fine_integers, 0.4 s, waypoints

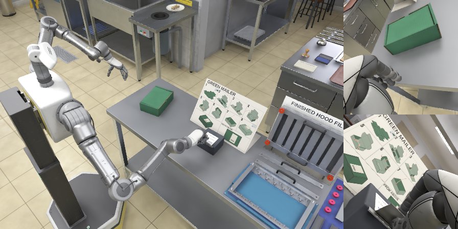R 620 -569 99, 58 -21 -78, 81 11 57, 0, tips 17 43 134, 18 55 135, 7 49 68, -11 46 61. L 559 240 143, -10 10 -99, -70 70 14, 104, tips 9 10 133, 25 -112 135, 7 -113 135, -11 -113 131. Base. Camera -183 -1211 1245, 48 55 -68, 75 -66 -1
61962,-56950,9923,17300,18151,3563,0,1735,4304,13364,1836,5487,13522,694,4877,6760,-1099,4616,6050,55933,23984,14342,11789,-28483,-2040,10370,877,992,13304,2450,-11191,13502,651,-11250,13480,-1125,-11301,13108,0,0,0

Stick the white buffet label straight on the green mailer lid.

63129,-56747,12932,17207,18243,3502,6,1805,5243,13006,1984,4406,13075,695,4794,6802,-1095,4535,6113,55866,23977,14401,11790,-28485,-2012,10370,896,1005,13303,2450,-11250,13505,679,-11251,13571,-1132,-11247,13178,7,-32,-3
